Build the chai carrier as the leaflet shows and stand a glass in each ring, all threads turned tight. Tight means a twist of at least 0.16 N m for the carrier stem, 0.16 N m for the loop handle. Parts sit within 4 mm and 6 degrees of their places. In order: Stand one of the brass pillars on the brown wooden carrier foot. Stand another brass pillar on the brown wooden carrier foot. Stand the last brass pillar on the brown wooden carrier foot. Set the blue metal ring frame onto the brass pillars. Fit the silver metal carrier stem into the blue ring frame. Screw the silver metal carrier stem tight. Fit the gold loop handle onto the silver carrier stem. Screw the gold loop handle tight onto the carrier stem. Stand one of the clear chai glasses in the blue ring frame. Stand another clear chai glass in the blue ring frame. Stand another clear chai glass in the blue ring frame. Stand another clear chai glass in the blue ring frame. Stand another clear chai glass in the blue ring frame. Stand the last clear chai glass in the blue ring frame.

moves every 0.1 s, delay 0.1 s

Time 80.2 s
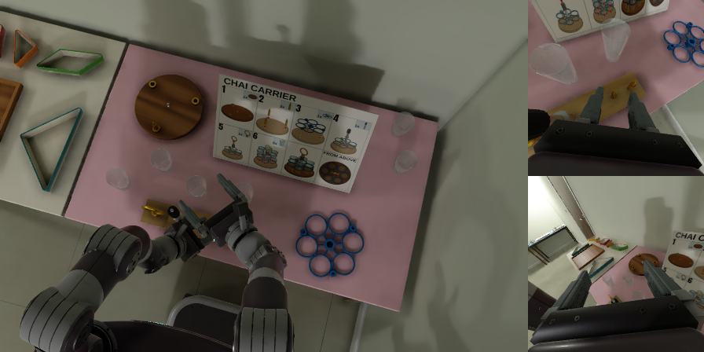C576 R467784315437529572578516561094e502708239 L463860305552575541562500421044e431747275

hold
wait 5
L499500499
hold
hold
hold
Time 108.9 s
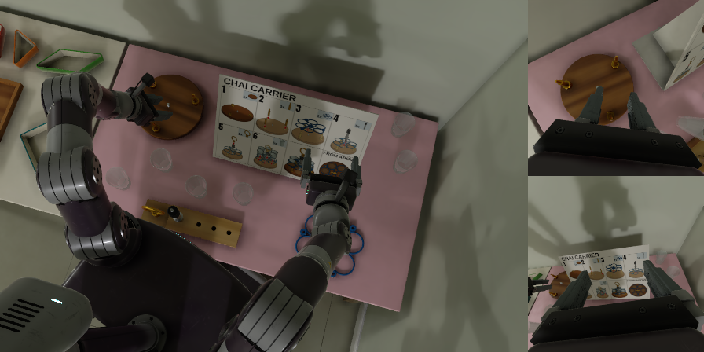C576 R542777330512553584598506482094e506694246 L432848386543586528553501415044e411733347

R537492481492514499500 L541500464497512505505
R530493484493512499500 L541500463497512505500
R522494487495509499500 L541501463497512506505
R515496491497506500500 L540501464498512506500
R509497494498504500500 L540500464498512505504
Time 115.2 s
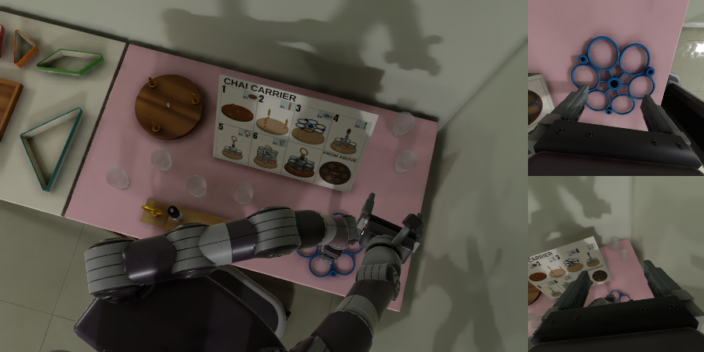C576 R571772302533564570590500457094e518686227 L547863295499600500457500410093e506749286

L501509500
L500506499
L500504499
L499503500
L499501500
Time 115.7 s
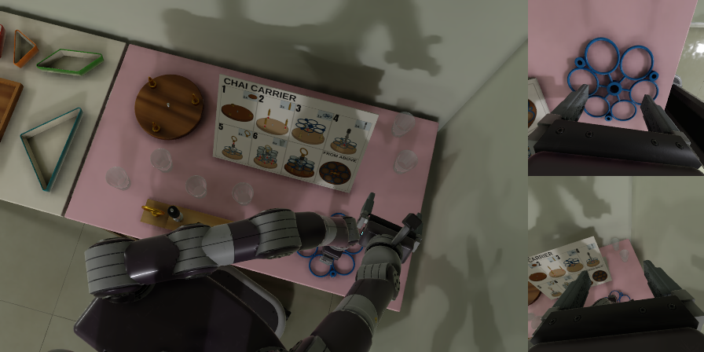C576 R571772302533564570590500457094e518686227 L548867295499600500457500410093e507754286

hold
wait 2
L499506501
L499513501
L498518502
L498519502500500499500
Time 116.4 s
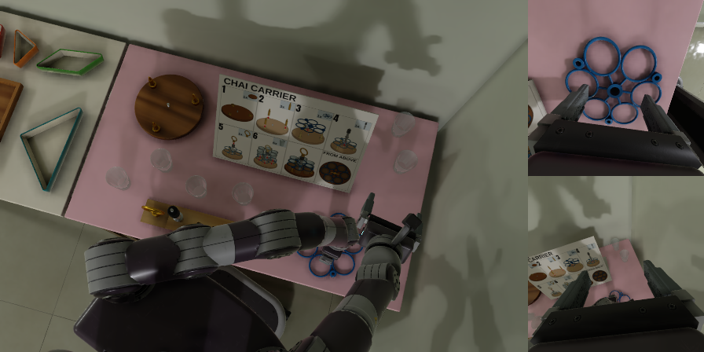C576 R571772302533564570590500457094e518686227 L548871296499600500457500410093e507758286

L498518501
L499513500
L499507500
hold
L499502500500500500460
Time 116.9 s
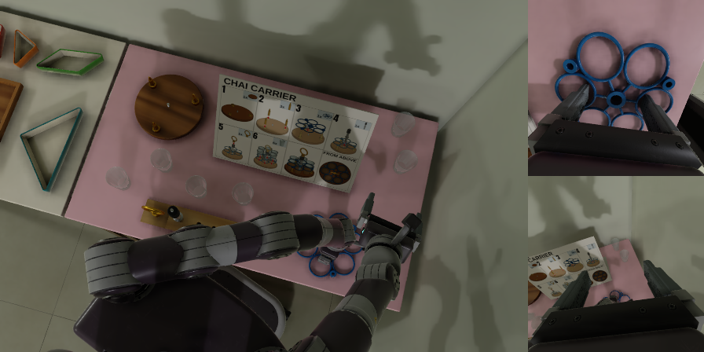C576 R571772302533564570590500457094e518686227 L548878296500600500457500410093e507765286

L499502500500500500460
L499502500500500500460
L499502500500500500490
L499502500500500500490
L499502500500500500490
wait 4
L498494500
L497486501
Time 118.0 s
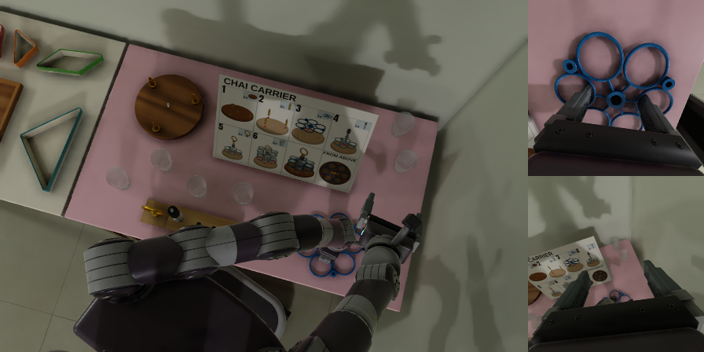C576 R571772302533564570590500457094e518686227 L548878296500600500457500410084e507766286

L495479506500501499500
L489476511500502500500
L485471517500502500500
L482468522500503500500
L480467525500503501500
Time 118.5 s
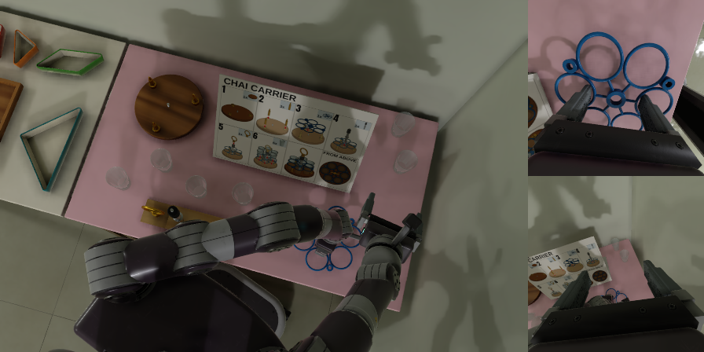C576 R571772302533564570591500457094e517686227 L544868301501600500455501411084e506753290

L479467526500503501500
L479467525500504501500
L480468523500504501500
L483474519500503500500
L487480515500502500500
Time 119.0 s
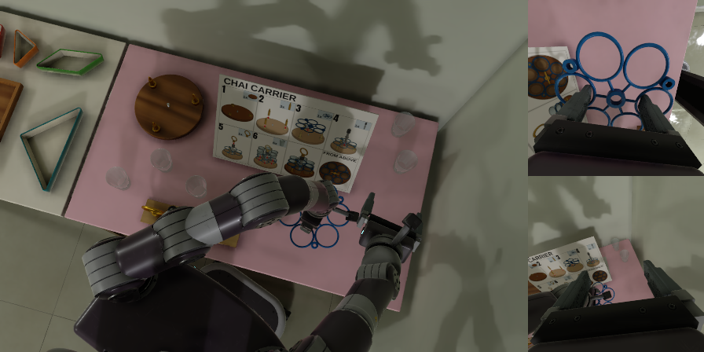C576 R571772302533564570591500457094e518686227 L534851314501600500449500414084e499734299

L492486510
L495491506
L496495503
L497497501500501500500
hold
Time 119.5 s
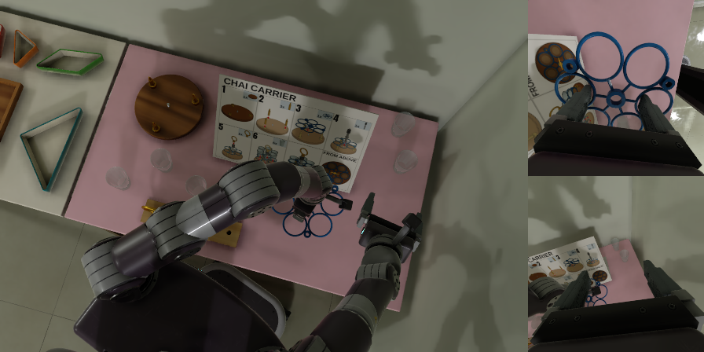C576 R571772302533564570590500457094e517686227 L530845319500600500447500415084e495729302

L499498500
hold
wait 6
B499503500
B495513500
B490527500
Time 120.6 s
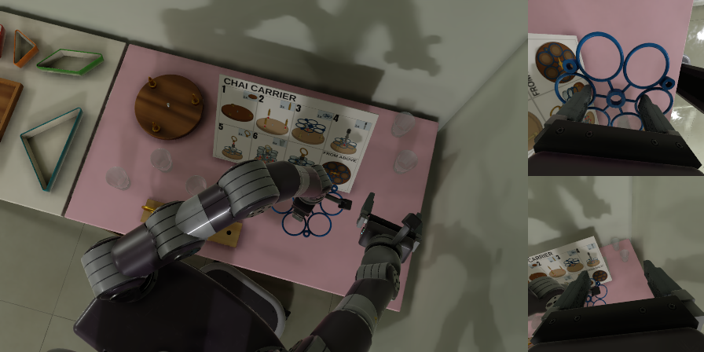C576 R571773302532564570590500457094e517686227 L529844320500600500447500415084e494728302

L495498500 B486539500
B483548500
B480554499
B480554499
B482549500
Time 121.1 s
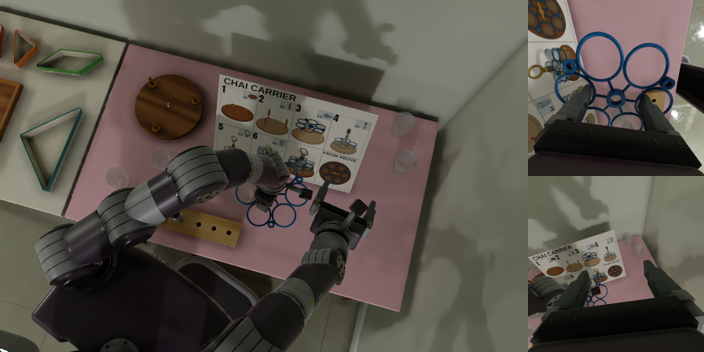C576 R544772309533564569590500457094e494686233 L503844327501600500447500416084e472728308

B485541500
B489531500
B494518500
hold
L503499498501500501500
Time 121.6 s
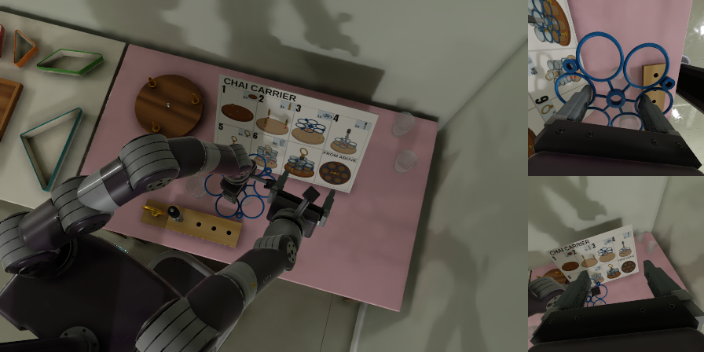C576 R526772314533564569590500457094e474686239 L485844332501600499446500416084e451729314

hold
hold
hold
hold
hold
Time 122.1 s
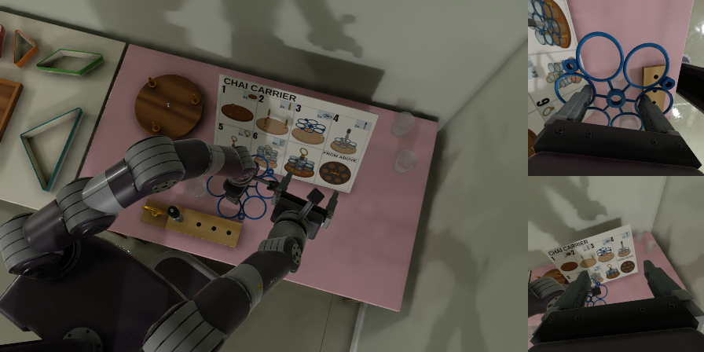C576 R528772314533564570590500457094e474686239 L487844331500600500446500416084e452729313

hold
hold
hold
L491496504500501500500
L483494510500502500500
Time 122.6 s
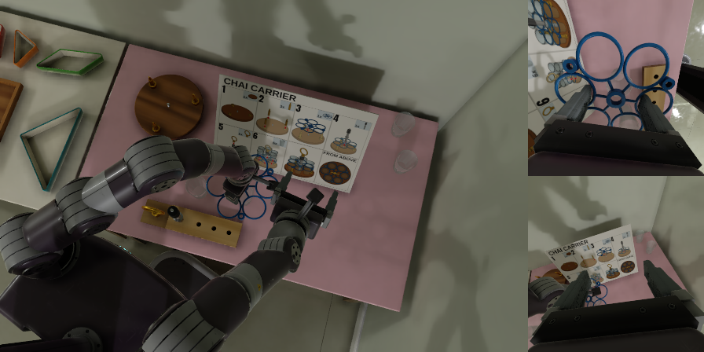C576 R528772314533564570590500457094e474686239 L487844331500600500446500416084e452729313

L475491517500504500500
L468490522500505500500
L465489524500505500500
L463488526500505500500
L463488527500505501500
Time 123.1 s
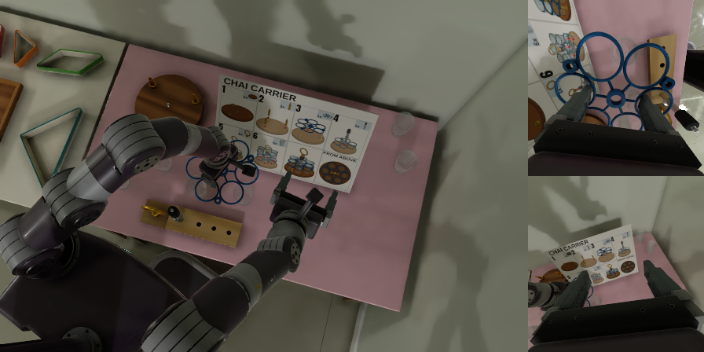C576 R528772314533564570590500457094e474686239 L471840342501600500439501420084e444722321

L463489528500505501500
L464490530501505501500
L465491531501504500500
L467493532500504500500
L469496534500504501500
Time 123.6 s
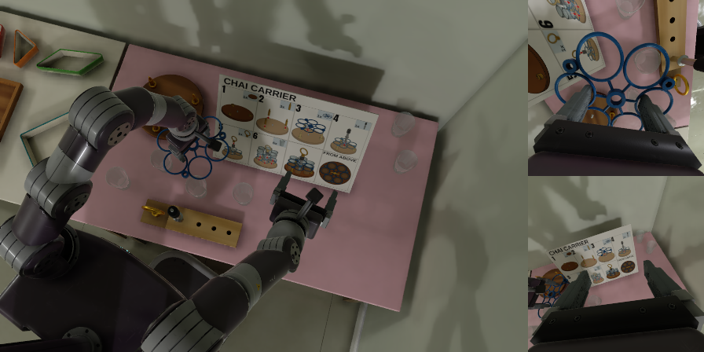C576 R528772314533564570590500457094e474686239 L452835359501600500433500426084e430716331

L472502536501504501500
L476507538501505500500
L482513538500505500500
L486518538501504500500
L489522538501504500500
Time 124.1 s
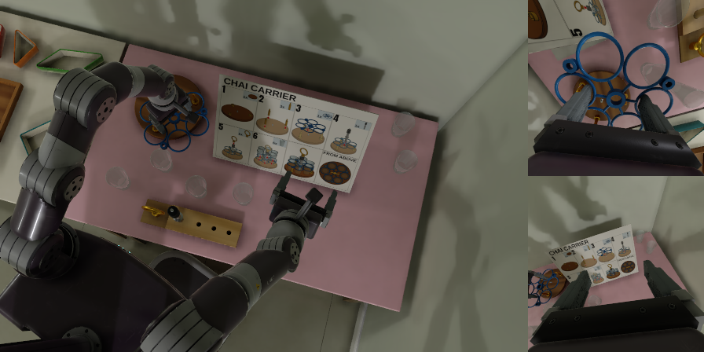C576 R527772314533564570590500457094e474686239 L439839379500600499426500432084e421722343

L491523538501505500500
L492523535501504500500
L493520531501503500500
L495514522501503500500
L497508514
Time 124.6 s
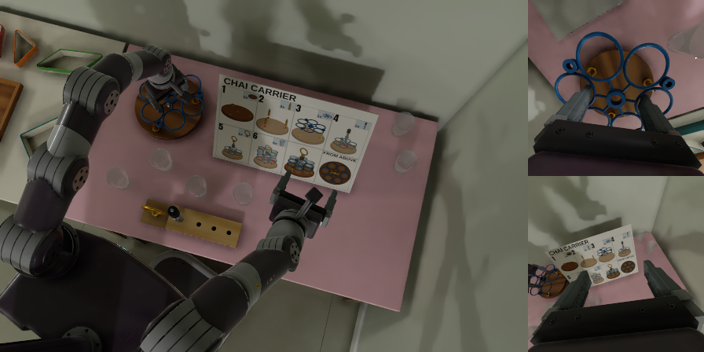C576 R527772314533564569590500457094e474686239 L434852398500600499422499438084e416741353

L499505508501501500500
L499503505
L499501503
L500499502
L500499500
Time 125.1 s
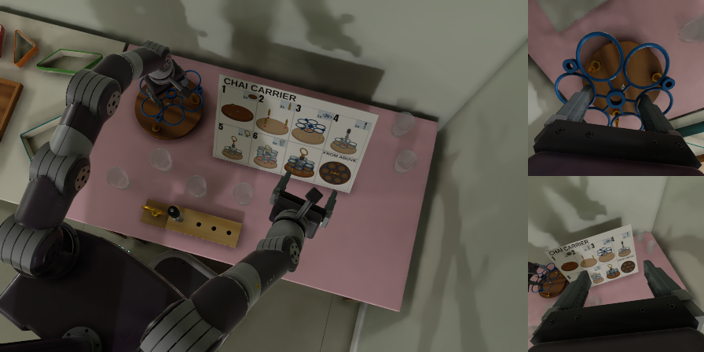C576 R527772314533564569590500457094e474686239 L433854402500600500421500439084e415748355

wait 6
L500498498
hold
L500498499
hold
hold
L498499498
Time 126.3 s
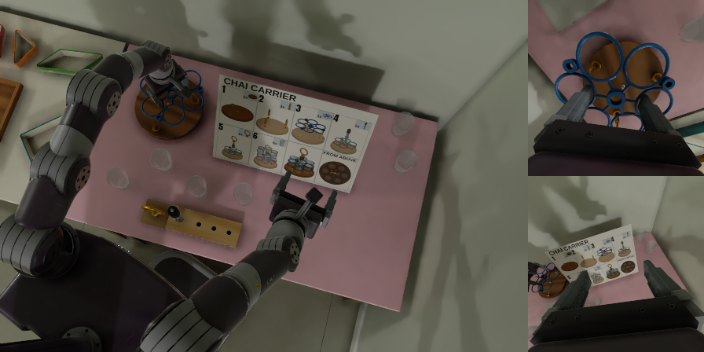C576 R527772314533564569590500457094e474686239 L434854402500600500421500439084e415748355

L495499498
L491500497
L488501496
L489501497
L492502498
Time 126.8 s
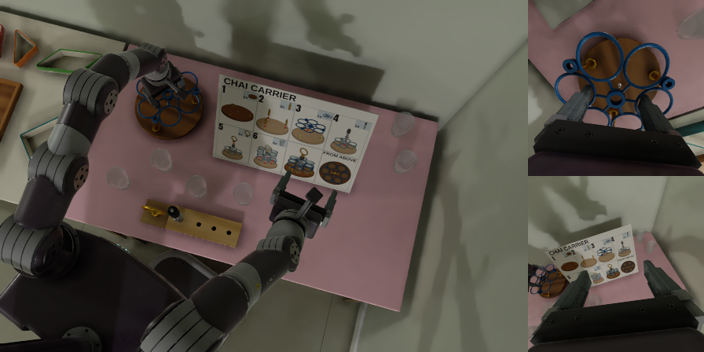C576 R527772314533564569590500457094e474686239 L430855401500600500421500439084e414747355

L496503498
L499504499
L500505499
L500506499
L499507499
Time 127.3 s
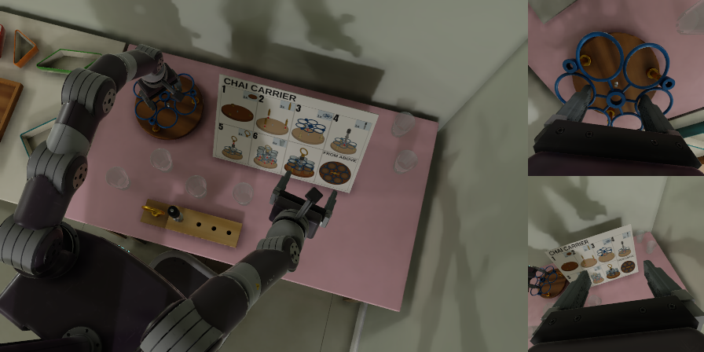C576 R527772314533564569590500457094e474686239 L428858401500600500421500439084e413749356

L499506499
L500503499
hold
hold
hold
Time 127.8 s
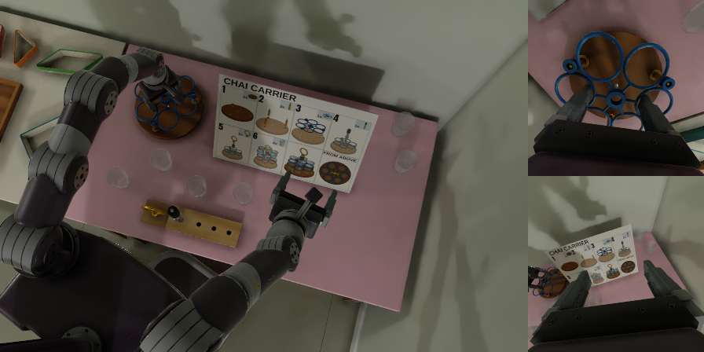C576 R527772314533564569590500457094e474686239 L428861401500600500421500439084e413752356

L500502499
L500505499
hold
L500500499501501500510
L499500499501501500508
L499499499500500500500
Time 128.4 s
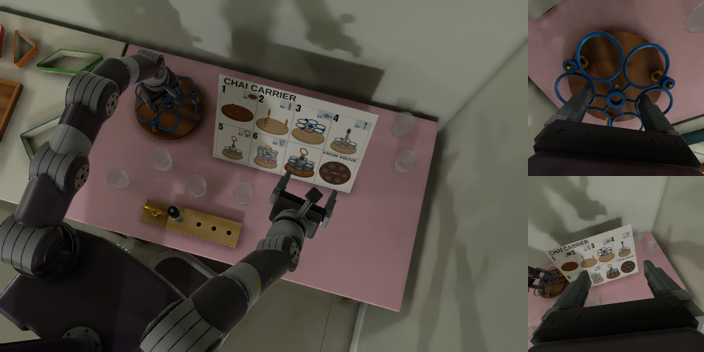C576 R527772314533564569590500457094e474686239 L428863401500600500420500439091e413753357

hold
L500499499
hold
L500499499
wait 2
L500490499
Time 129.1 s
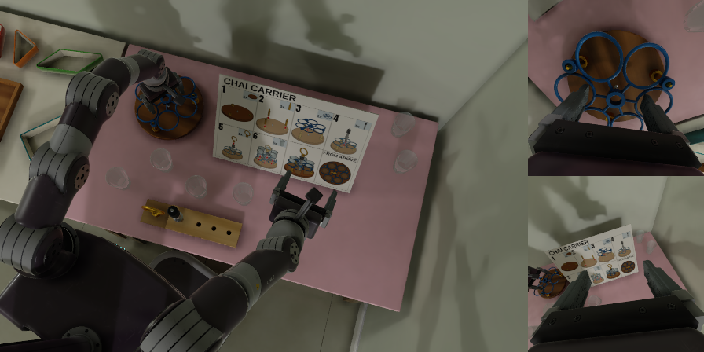C576 R527772314533564569590500457094e474686239 L428863401500600500420500439092e413753357

L500481498
L500477495500499500500
L500476491500498500496
L502475484500497500500
L503473475500495500495
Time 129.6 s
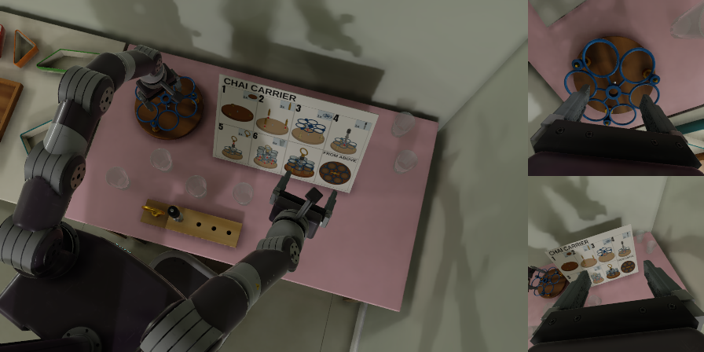C576 R527772314533564569590500457094e474686239 L428853398500600501422500438088e413744355

L503471469500494500500
L504471465499493500496
L505473461499492500500
L505476458499492500495
L505480456499492500500
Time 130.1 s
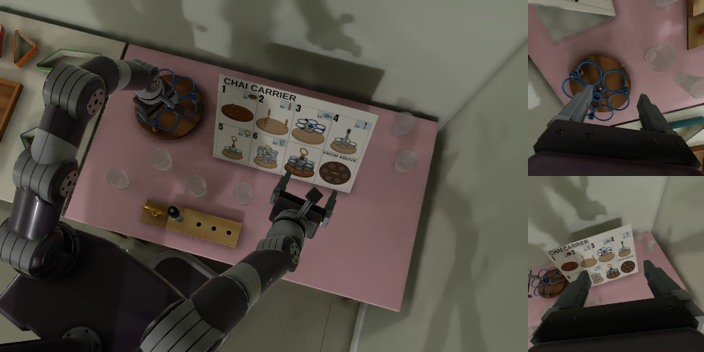C576 R527772314533564569590500457094e474686239 L431838380500600501430501428074e415723346

L505484455499492500496
L505488454499492500500
L506492453499492500495
L506495452499492500500
L506497452499493500496
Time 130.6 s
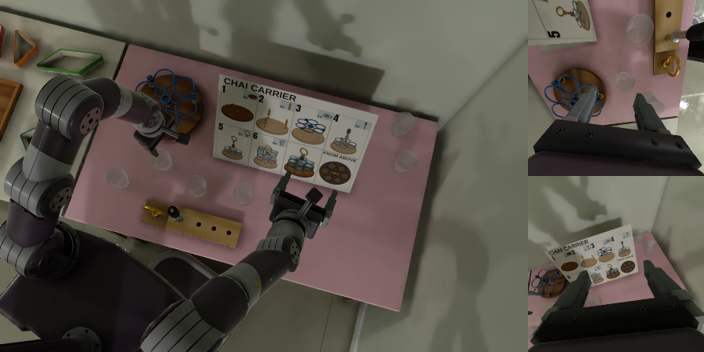C576 R528772314533564569590500457094e474686239 L434831356500600501442501419066e419710333

L505499452499493500500
L505500452499492500496
L506501452499492500500
L506502453499493500496
L505503456500493500500
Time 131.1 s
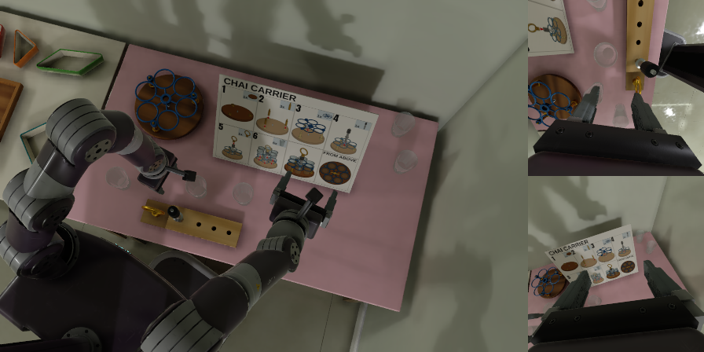C576 R528772314533564569590500457094e474686239 L438831330500600501454501411053e426705321

Re500499500 L504504461500494501500e512503474
L503504472500495501500
L502503483
L502502490500498500500
L502502493
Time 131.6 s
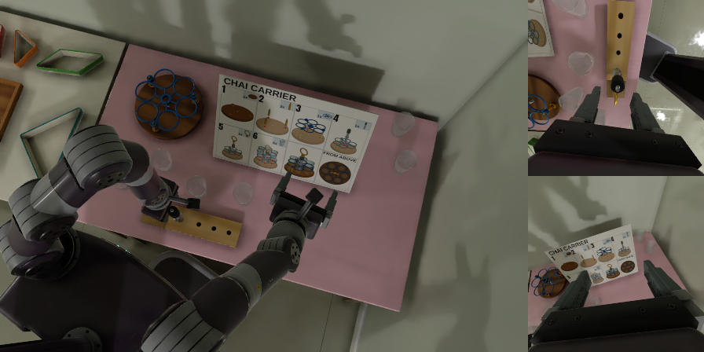C576 R528772314533564569590500457094e474686239 L440834314500600501462501408054e434706310

Le489503490
L500499497
L499499498
Le488502493
L500500500500499500500
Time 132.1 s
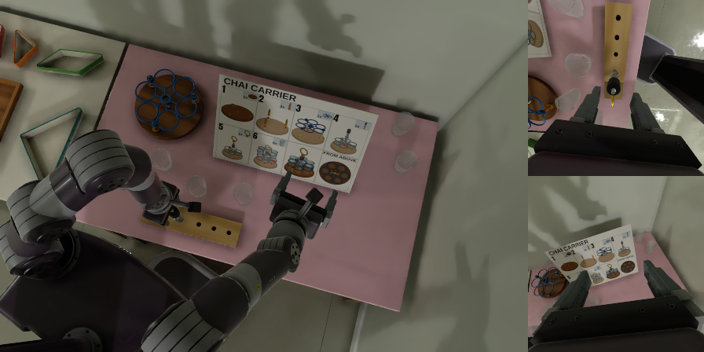C576 R528772314533564569590500457094e474686239 L440834312500600501463501407054e435707308

Le488502494
Le488502493
Le487501493
Le487501493
Le487501493
Le487501493
Le487501493
L498499500
Le487502494
Le487502494
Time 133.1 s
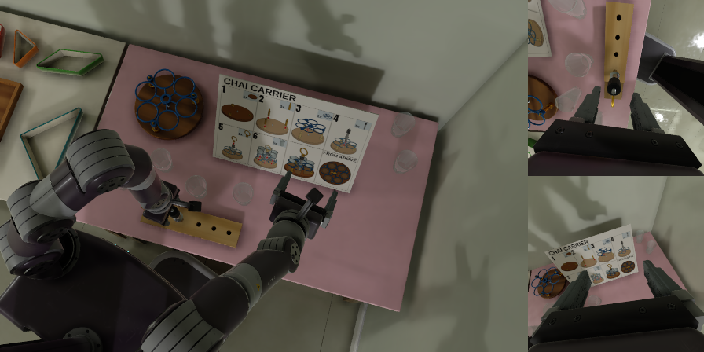C576 R528772314533564569590500457094e474686239 L440834313500600500463500407054e435707309

Le487502493
Le488502493
Le487502493
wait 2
L500507500500500500494
L501514501500500500490
L501518501
L501518501
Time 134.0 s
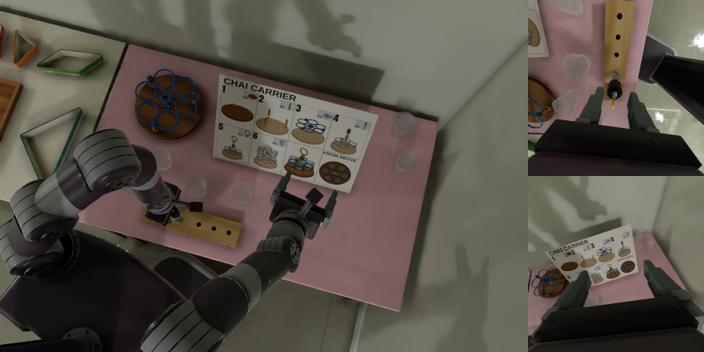C576 R528772314533564569590500457094e474686239 L441839313500600500463500407044e437710310

L500517500
L499514500
L499512500
L499511499
L499507499
